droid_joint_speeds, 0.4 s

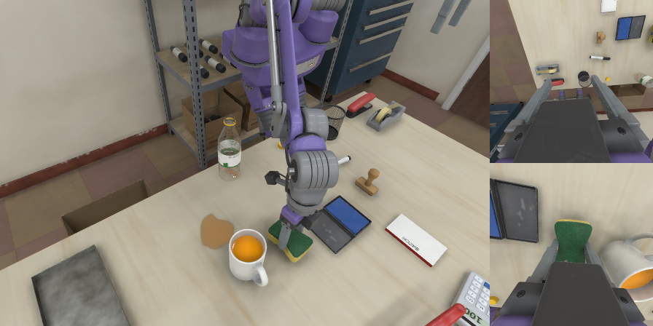R joints 31 61 112 4 83 -36, 536 -537 38, 0 0 -100, 7 -100 0, 48. L joints -26 19 75 -4 82 26, 465 -47 415, 0 0 -100, 0 -100 0, 80. Torso joints 270. Camera 715 -850 632, -53 45 -72, 61 79 5

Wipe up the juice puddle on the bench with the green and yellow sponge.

[0.00, -0.07, -0.07, 0.00, 0.00, 0.00, 0.42, 0.00, 0.00, 0.00, 0.00, 0.00, 0.00, 0.00, 0.000]
